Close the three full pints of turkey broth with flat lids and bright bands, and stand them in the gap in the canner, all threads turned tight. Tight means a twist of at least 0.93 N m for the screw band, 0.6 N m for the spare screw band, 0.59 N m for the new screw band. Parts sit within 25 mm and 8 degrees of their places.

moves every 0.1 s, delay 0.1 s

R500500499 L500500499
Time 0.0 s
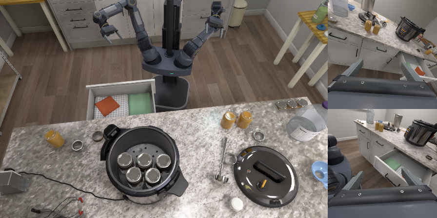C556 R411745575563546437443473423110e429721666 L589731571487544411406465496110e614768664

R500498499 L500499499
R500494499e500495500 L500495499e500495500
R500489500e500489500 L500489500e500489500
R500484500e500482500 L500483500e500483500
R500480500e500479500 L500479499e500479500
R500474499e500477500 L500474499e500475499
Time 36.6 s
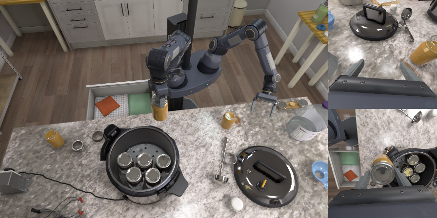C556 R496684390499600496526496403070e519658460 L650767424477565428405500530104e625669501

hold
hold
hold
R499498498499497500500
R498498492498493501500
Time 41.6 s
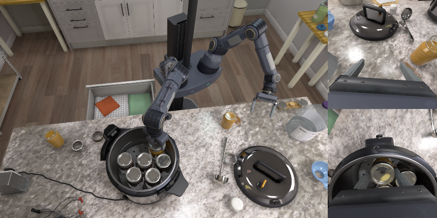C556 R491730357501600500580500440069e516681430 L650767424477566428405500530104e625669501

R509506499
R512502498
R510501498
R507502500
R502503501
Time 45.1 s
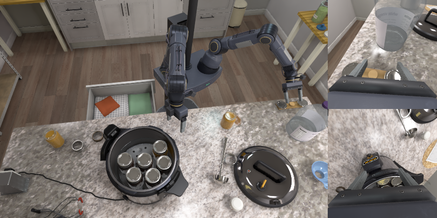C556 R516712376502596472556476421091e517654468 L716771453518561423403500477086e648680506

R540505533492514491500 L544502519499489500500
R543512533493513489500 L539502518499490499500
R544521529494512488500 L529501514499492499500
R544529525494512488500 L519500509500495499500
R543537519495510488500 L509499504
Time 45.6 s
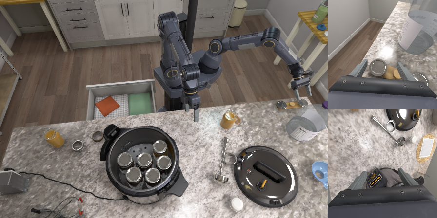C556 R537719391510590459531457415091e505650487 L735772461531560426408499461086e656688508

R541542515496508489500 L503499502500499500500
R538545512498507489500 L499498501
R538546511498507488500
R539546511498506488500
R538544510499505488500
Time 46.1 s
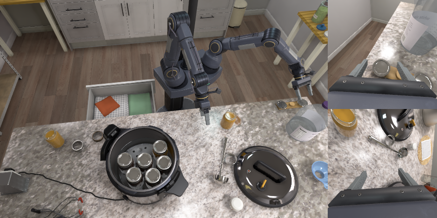C556 R558742398521585451508448415091e518650489 L737772462532560427408500460086e656688509

R538545510500505487500
R537544511501506487500
R533541512503507484500
R525535513506509481500
R511522513510511479500
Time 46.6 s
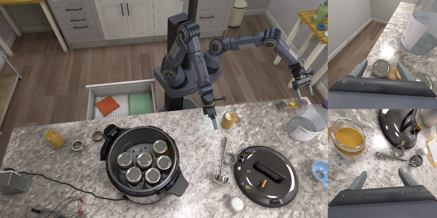C556 R577764404534579449486451414091e530654475 L737772462532560427408500460086e656688509

R500510513513512478500
R493501511514512479500
R488497510515511481500
R487495509515510483500
R487495508514508487500
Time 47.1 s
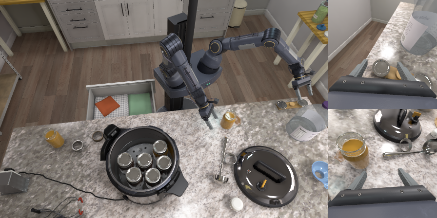C556 R576768410551575458455482412091e508659455 L737772462532560427408500460086e656688509

R489495506512506490500
R493497504507503494500
hold
hold
R500499500
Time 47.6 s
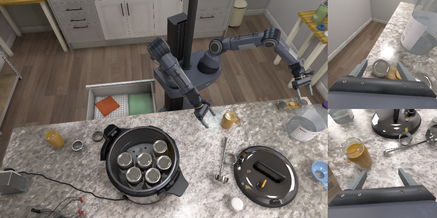C556 R572767412558574465448500415091e493663452 L737772462532560427408500460086e656688509

hold
hold
R498499500
R497499499 L498499500
hold
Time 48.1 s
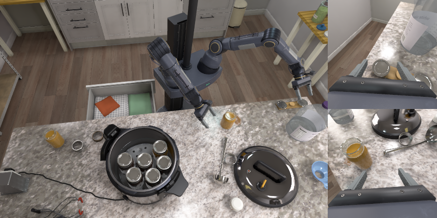C556 R572767412558574465448500415091e493663452 L737772462532560427408500460086e656688509

R499500499 L498498500
R499500500
hold
L499500500500500500497
L500505498500500500496
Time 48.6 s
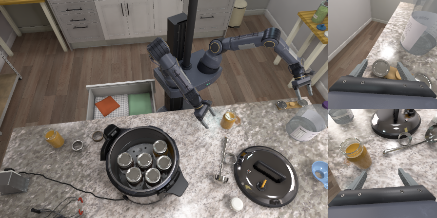C556 R572767411558574465448500415091e493663452 L736772462532560427408500460086e656688509

L502512496e504512493
L503519494500500499497e507518492
L503523493e508520492
L502520496
L501514498
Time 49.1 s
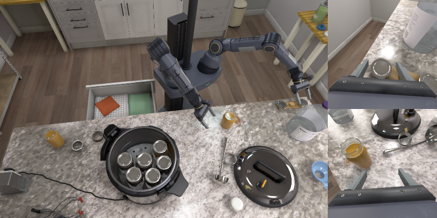C556 R572767411558574465448500415091e493663452 L738780459532560427408500460080e658694506

L500507501
hold
hold
L498498500500500500497
L498499500500500500496
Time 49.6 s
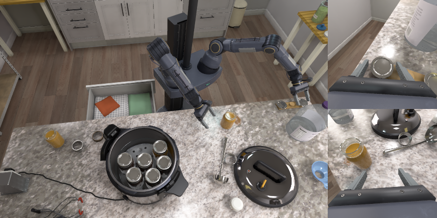C556 R572767411558574465448500415091e493663452 L738784459532560427408500460080e660697506

L499499500
L499499500500500500497
hold
L499499501500500500497
hold
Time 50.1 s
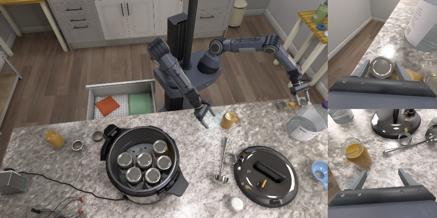C556 R572767411558574465448500415091e493663452 L738784459532560427408500460070e660697505

L499499501500500500497
hold
L499499500500500500497
hold
L499499501499500500497
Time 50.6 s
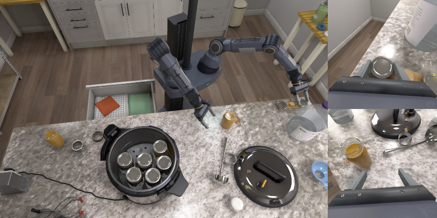C556 R572767411558574465448500415091e493663452 L738784459532560427408500460065e660697505

hold
L499499501500500500500
hold
hold
L499492500
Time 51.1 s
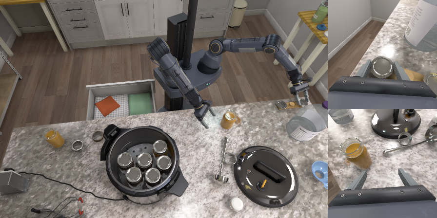C556 R572767411558574465448500415091e493663452 L738784459532560427408500460064e660697506

L498485500
L492477502500501500500
L483475504500502500500
L467480507500505500500e483473505
L450487509500507500500e480470506
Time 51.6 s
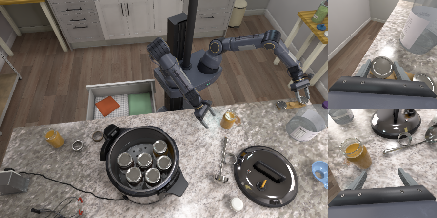C556 R572767411558574465448500415091e493663452 L734775459531560426408500462064e657691507

L440492510500508500500
L436493511500509500500
L436494511500509500500
L436494511500509500500
L436493511500509500500e479476515
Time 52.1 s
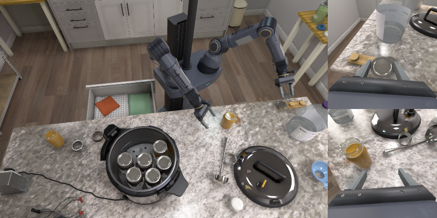C556 R572767411558574465448500415091e493663452 L703771464520560422403500475064e646674513

L436493511500509500500
L435493511500509500500
L438494512500509501500
L442494511500508501500
L451495509500507500500
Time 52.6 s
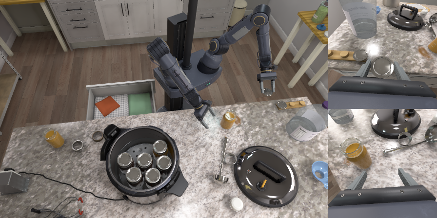C556 R571767411558574465448500415091e493663452 L671768470508560420401500490064e636663523

L464496507500505500500
L478498505500503500500
L489499503
L496500501500501501500
hold
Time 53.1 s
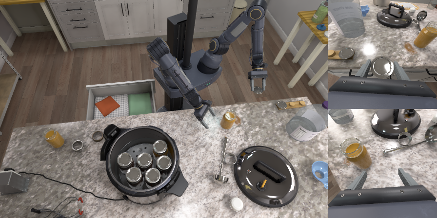C556 R571767411558574465448500415091e493663452 L658767472504560420400500496064e631658531

hold
hold
L499499501
B499497497
B494489487
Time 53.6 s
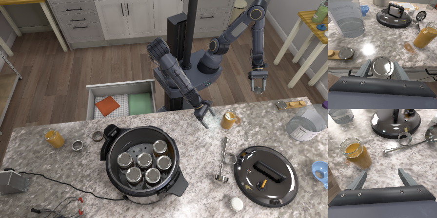C556 R571767411558574465448500415091e493663452 L658767472503560420400500496064e631658530

B488478473
L496498500500500499500 B481466459
B475457448
B470449438
B467445432
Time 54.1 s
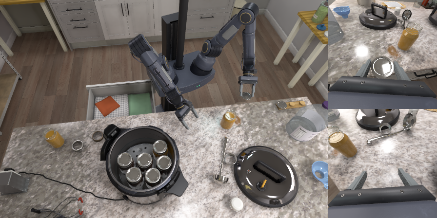C556 R538767409552574457437500422091e469663458 L631767458493560420400500509064e615658521

B466443428
B466444430
B469448434
B472453441
B477461451
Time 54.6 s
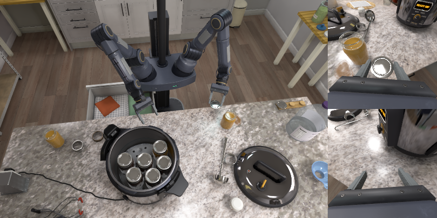C556 R474767417541574446420500440091e420663481 L576767441474560424406500533064e577658507

B483470464
B490481477
B497492491
B501492498
B504483500
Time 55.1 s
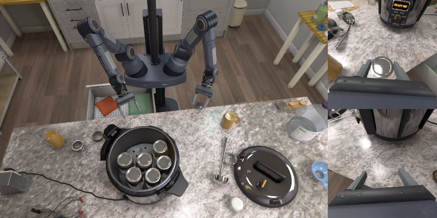C556 R451767424535574442415500448091e399663496 L555767439467560427409500542064e558659503

B506470498
B507460496
B509450495
B510443495
B511438495
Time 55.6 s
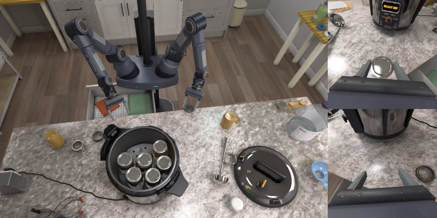C556 R431767420534574442414500449091e383663493 L535767433465560427410500543064e542658498

B512433494
B512431493
L499499501 B512432493
R500499501 B512434494
B511440495
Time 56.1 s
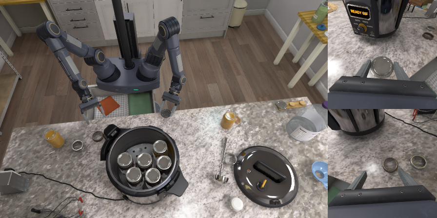C556 R393767413533574441413500451091e348663487 L498767424464560428411500545064e507658489

B510445495
B508455496
B507463496
B505474498
B503486499
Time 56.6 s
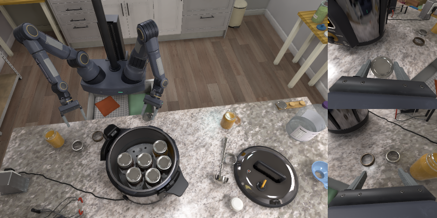C556 R367767408533574441412500452091e321663483 L472767418463560429411500546064e480658483

hold
hold
hold
hold
hold
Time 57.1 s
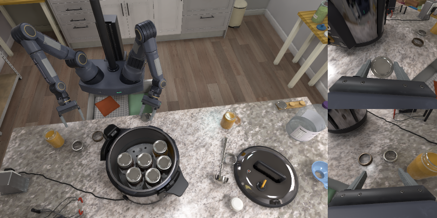C556 R366767408532574441412500452091e318663483 L471767418463560429411500546064e476658482

R501500500499496504500
R504500499497490509500
R508501497495480517500
R511503496493471523500
R513503494492465528500
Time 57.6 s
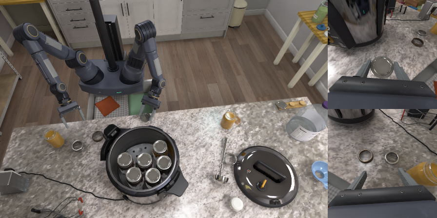C556 R367768407531576443425483436091e322661481 L470767418463560429411500546064e476658482

R513504494492463529500
R514503493492460530500
R514504493493459529500
R513504493493458528500
R512504493493457527500
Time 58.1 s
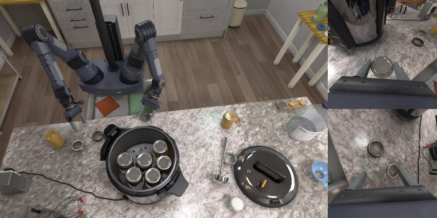C556 R375770403526584452500451413091e336659476 L471767418463560429411500546064e476658482

R510503494494458525500
R509503493494456525500e498509486
R507504493495456524500
R506504492496456523500
R505503492496455521500 L500499501
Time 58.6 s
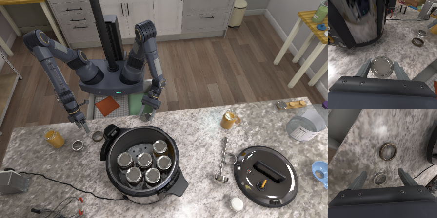C556 R380772399520590462579462452091e339663469 L471767418463560429411500546064e476658482

R503503492497454520500
R501503492497453519500
R500503492498453519500
R498503492498453517500
R497503491499451517500
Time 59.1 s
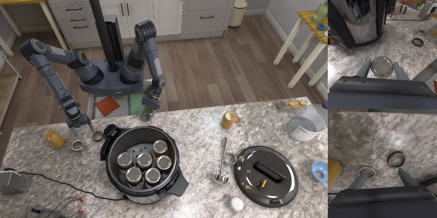C556 R381774394515595473595494530091e334670460 L471767418463560429411500546064e476658482

R495503491500451515500
R494503491500450514500
R492503491500451513500
R491503491501451512500e490522484
R489503490502450511500e490524484
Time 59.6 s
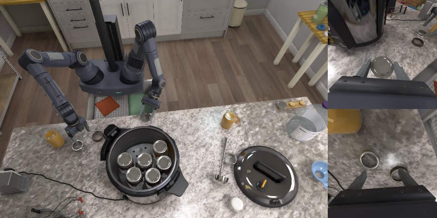C556 R378776389509598483536512592091e329680452 L471767418463560429411500546064e476658482

R487504490503450510500
R487503490503449509500
R487503490503449508500
R488503490504452506500
R489502492504457505500
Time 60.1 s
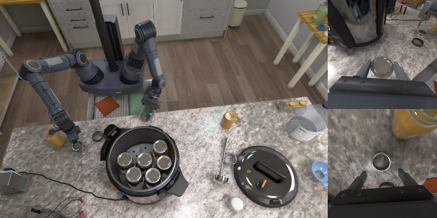C556 R372778383503600495449506586091e325691445 L471767418463560429411500546064e476658482

R492501494503468503500
R495501497502479502500
R497500499501490501500
hold
hold
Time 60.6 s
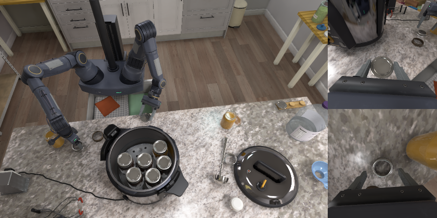C556 R369779381499600500419499558091e325697442 L471767418463560429411500546064e476658482

hold
hold
hold
R501499501
hold
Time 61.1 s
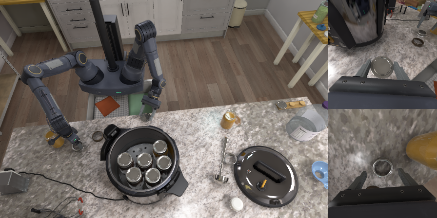C556 R369779381500600500419500558091e326697442 L471767418463560429411500546064e476658482

hold
hold
R499506501500499499496
R498513501
R498517501
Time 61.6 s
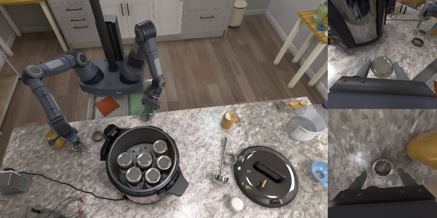C556 R369780381500600500418500558091e325697442 L471767418463560429411500546064e476658482

R499518501e498512495
R499516501
R499514501
R499507501
R500502501
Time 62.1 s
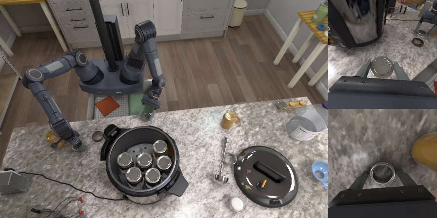C556 R368789381500600500418500558087e325702440 L471767418463560429411500546064e476658482

R500499501500500500497
R500499501500500500496
hold
R500499501499500500496
hold
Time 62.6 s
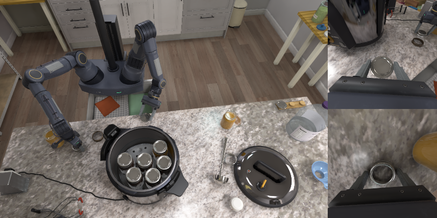C556 R368789381500600500418500558079e325702439 L471767418463560429411500546064e476658482

R499499501500500500496
hold
R500500501500500500496
hold
R500499501500500500496
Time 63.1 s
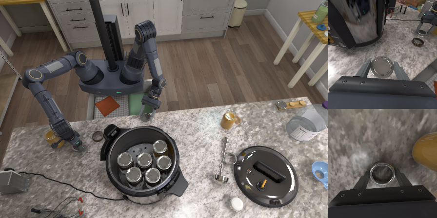C556 R368789381500600500418500558071e325702440 L471767418463560429411500546064e476658482

hold
hold
hold
R500494501500500500496 L493499500500501500500
R500487501 L484497498500503500500
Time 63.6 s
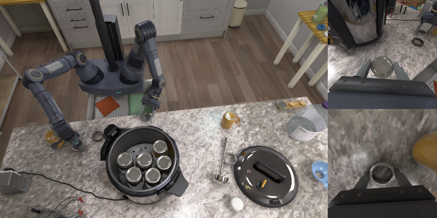C556 R368789381500600500418500558070e325702440 L471767418463560429411500546064e476658482

R500477501 L470495494500506500500
R499469501 L459494491500509500500
R499459501500498500500 L447493489500512500500
R499452501500496500500 L440492487500513500500
R498446501500495500500 L438491487500513500500
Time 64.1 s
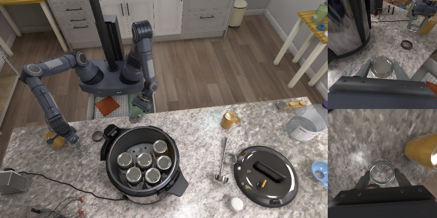C556 R368774381500600500417500556070e325696442 L451764413453560435419500559064e472657481

R494443501500495500500e501483510 L437490487500513500500
R481447500500494500500e495487511 L437491487500514500500e475502489
R467457499500493500500 L437491487499514500500e473504487
R452472498500493500500 L436491487499514500500e473505486
R445487498500494500500 L438491488500513501500e475506485
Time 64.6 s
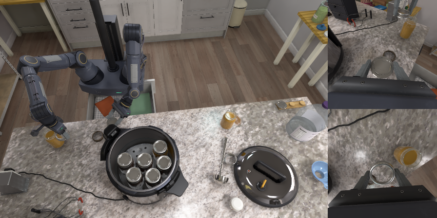C556 R359748380501600500412501547070e323687449 L418760405439560449436500577064e461658477

R441496498500495500500 L439491487500513501500e474507484
R440498498500495500500 L438491487500513500500e472509484
R440499498500495501500 L437490487500514500500e469511485
R442500498500495501500 L438491488500514500500e467514485
R448500498500495501500 L440491488499513501500e465516485
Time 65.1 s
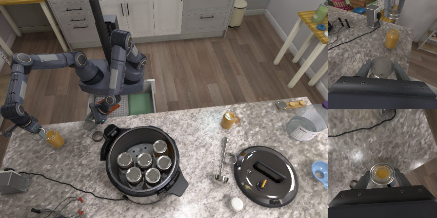C556 R328747378500600500408500538070e312688454 L386756398428560465456500590064e447662469

R457500499500496500500 L442491488499512501500
R470499500 L447491489500512500500
R482499500500499500500 L454493491500511500500
R492499501500499501500 L467494493500507501500
L481496496500504501500
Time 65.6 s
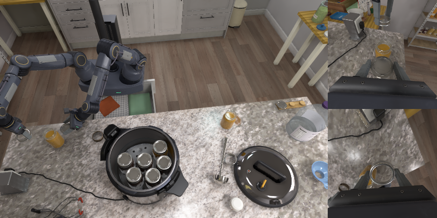C556 R310747377501600500406501533070e307692455 L358752392422560481476500597064e429671462

R502498502 L492497499
hold
hold
hold
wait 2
R502499501 L503499501
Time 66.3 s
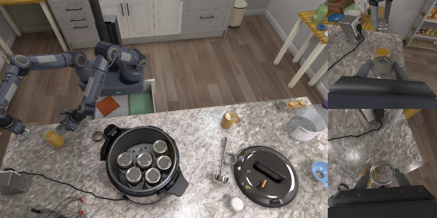C556 R310747377500600500406500533070e307692455 L354752391422560483478500598064e426673461

L504499501
hold
R502499501
hold
hold
L497500500
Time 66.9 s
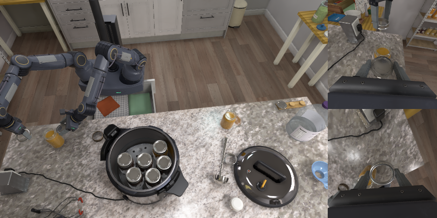C556 R311747377500600500406500533070e307692455 L355752391422560483478500598064e427673461

L491502499
L483504498499501500500
L476506497
L472507496
L473507496
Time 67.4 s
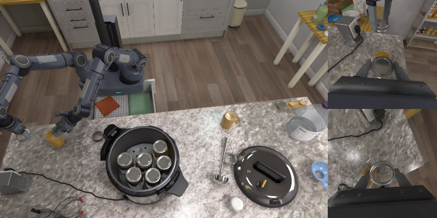C556 R311747377500600500406500533070e307692455 L346754389422560483479500598064e423676459

L479505497
L484503498e486511499
L488502498e488510499
L489501499
L492502499
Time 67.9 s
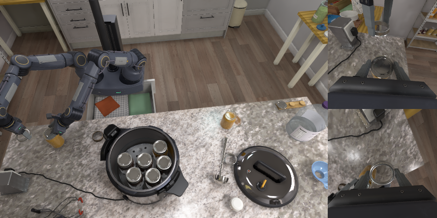C556 R311747377500600500406500533070e307691455 L336757387422560483479500598064e415683458

L496502500500500500521
hold
L501500501
hold
hold
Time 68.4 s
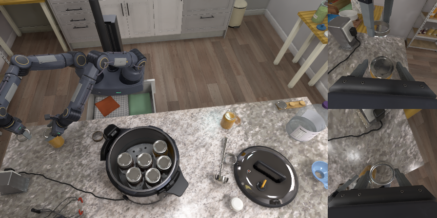C556 R311747377500600500406500533070e307691455 L334758386422560483479500598085e413685457

hold
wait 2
R505499503499498500490 L501504501499500504519
R511499505499496500500 L501511501498500508500
R521500509499492500500 L501522501497500513500
R530500512500488500500 L498529501496500517500
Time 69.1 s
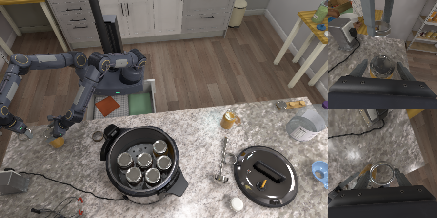C556 R313747378500600500404500530070e307691456 L334761386418554482479500598085e416686455

R539501516500485500500 L497531500496500519500e518538467
R544501517500483500500 L495527499496500518500
R542503517500483500500 L495521500497500515500
R533504514500487500500 L497513500497500510460
R521507510500492500500 L499507500498500505460
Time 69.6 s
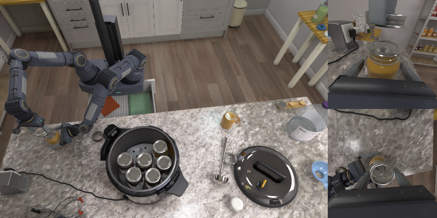C556 R333749385500600499400500502069e308685460 L332775386406527480479500598104e424703441

R509508505 L500502501499500502460
R503505502500499499500
R501502501 L501499502500500500460
L501499501500500500460
L501499501500500500490
